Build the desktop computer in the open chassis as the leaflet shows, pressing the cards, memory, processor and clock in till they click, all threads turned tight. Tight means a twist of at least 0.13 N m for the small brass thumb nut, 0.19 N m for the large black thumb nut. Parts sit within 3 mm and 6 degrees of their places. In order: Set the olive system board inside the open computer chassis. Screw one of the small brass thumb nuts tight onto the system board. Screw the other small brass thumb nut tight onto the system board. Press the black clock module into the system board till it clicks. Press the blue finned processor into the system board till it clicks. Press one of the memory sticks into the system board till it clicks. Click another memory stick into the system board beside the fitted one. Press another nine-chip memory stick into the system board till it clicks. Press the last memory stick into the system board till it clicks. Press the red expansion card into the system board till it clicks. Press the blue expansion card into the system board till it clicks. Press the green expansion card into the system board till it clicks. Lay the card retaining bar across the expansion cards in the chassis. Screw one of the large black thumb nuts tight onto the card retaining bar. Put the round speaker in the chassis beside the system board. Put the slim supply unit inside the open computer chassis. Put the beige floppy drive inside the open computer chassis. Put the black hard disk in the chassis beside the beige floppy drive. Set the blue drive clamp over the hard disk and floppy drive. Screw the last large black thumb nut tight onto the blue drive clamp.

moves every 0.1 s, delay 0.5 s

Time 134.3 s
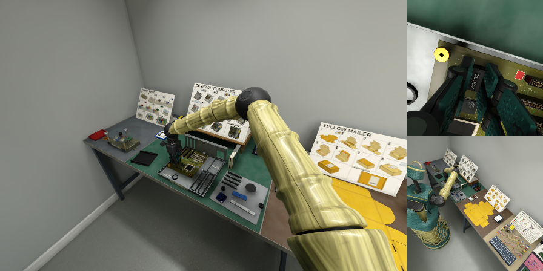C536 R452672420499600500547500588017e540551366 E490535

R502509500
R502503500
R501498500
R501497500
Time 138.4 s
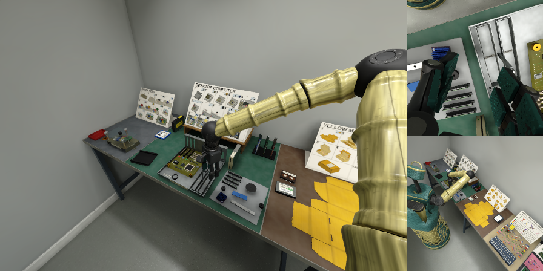C536 R509642369500600501447499585055e607522343 E490535

R503505497500498499500
hold
hold
R500504500
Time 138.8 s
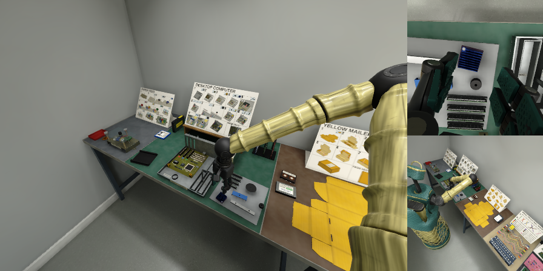C536 R520654359499600500427499568055e618529340 E490535

R499510500
R499518500e496511508
R499524501e495515510
R500523501
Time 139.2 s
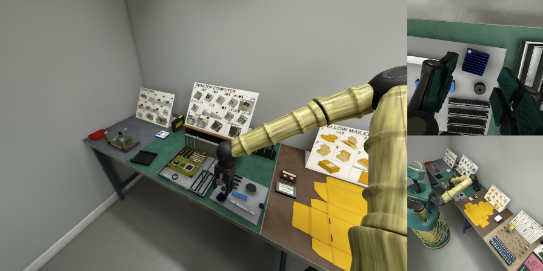C536 R521656358500600500425500566055e619530340 E490535

R500519500500501500500
R500515500
R499514500500500500500
R499512500
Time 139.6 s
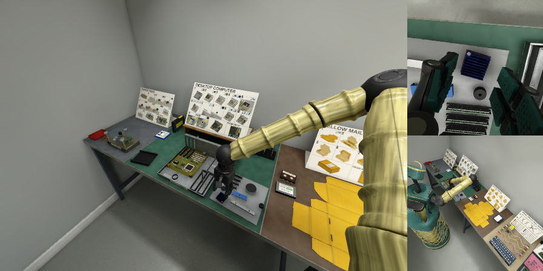C536 R521662358500600500425500566055e618533342 E490535

R500510500
R500505499
hold
hold
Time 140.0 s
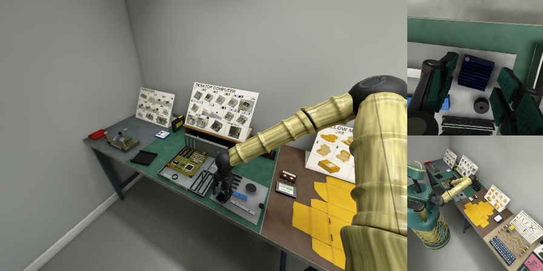C536 R521670359500600500425500566055e615537346 E490535

R500500500500500500481
hold
hold
hold
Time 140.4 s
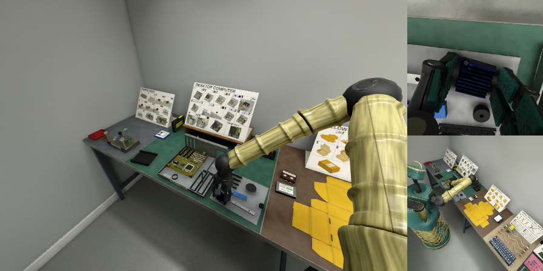C536 R521674358500600500425500566055e613539347 E490535

hold
hold
R499495500500500500495e505499498
R499489500e506497496
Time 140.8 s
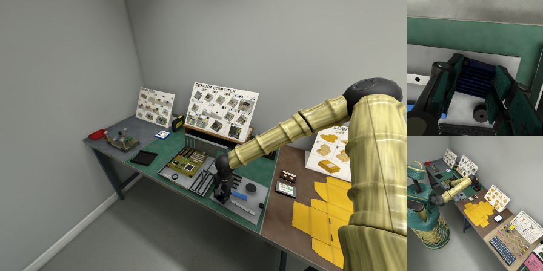C536 R521674358500600500425500566040e613539347 E490535

R500480500e508489492
R499471500500501500500e508484489
R495461504500504500500e506480488
R491454509500509500490e502476488
R483451518500517500500e494475492
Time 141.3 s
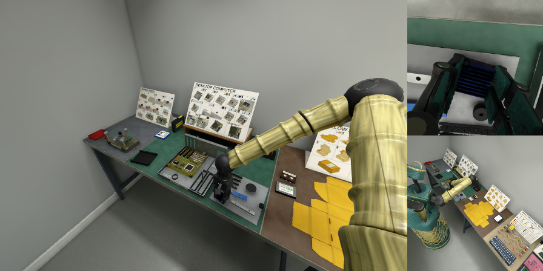C536 R521672358500600500425500566039e614539347 E490535

R476453526500523500500e483477498
R469461534499527500500e472480506
R464472539500528500500e464485512
R461484543500528500500e457491517
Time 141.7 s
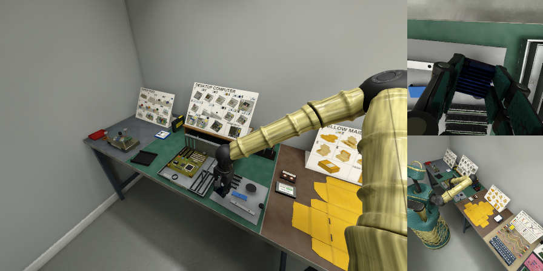C536 R520658360500600500428500570039e617533343 E490535

R460495545501527500500e453498520
R459501546501527500500e452503521
R459506545501527500500e451506520
R463518542501527501500e451512520
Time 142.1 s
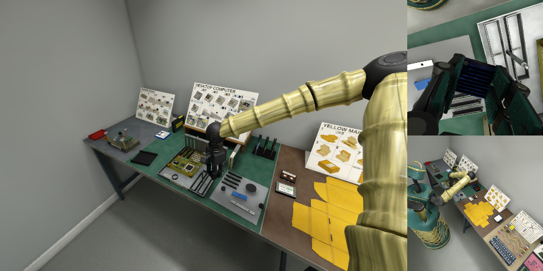C536 R509640372500600500457500590039e611523342 E490535

R467531537501528501500e453519520
R473541529501526500500e458524519
R481545522501522500500e465525516
R489542514501514500500e476523512
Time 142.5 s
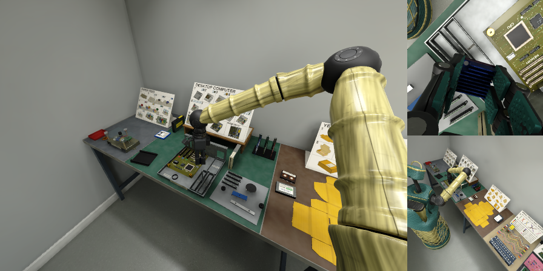C536 R491638391501600499498501600039e591521350 E490535

R495534507501508500500e484520509
R498524502e492513505
R500515500
R501507500
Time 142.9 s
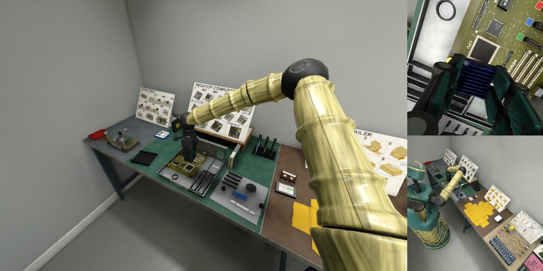C536 R477651406501600499537501593039e570529358 E490535

hold
hold
hold
R501502499
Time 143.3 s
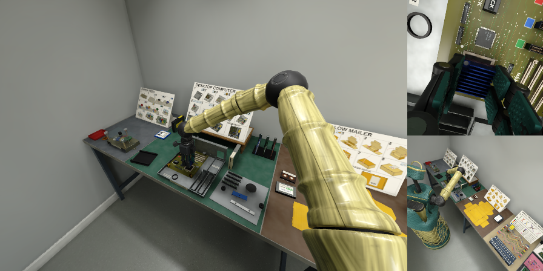C536 R475664409501600499547500588039e562538362 E490535

R501506498501501500500
R501508499
R500509499
R500508500
R500507500
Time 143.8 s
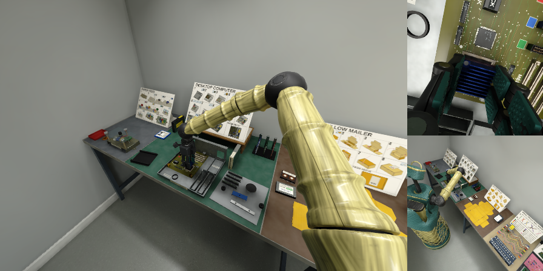C536 R475666409500600500546500589039e561539362 E490535

hold
hold
hold
R500504500
